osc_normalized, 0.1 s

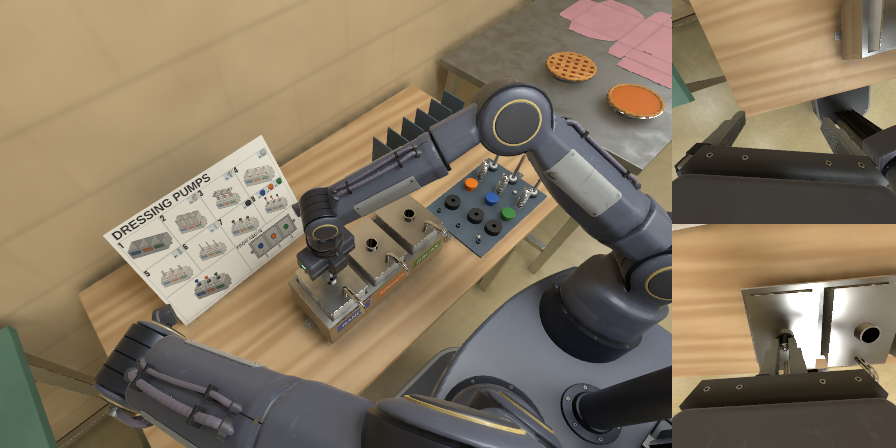R 463 153 172, 0 0 -100, 1 -100 0, 12. L 359 448 303, 0 0 -100, -35 -94 0, 110. Base. Camera 157 346 906, 45 -32 -83, -64 -76 -5

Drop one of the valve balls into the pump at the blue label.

[-0.001, -0.002, 0.001, 0.000, 0.000, 0.000, 0.41, 0.000, 0.000, 0.000, 0.000, 0.000, 0.000, -0.99, 0.000, 0.000, 0.000]
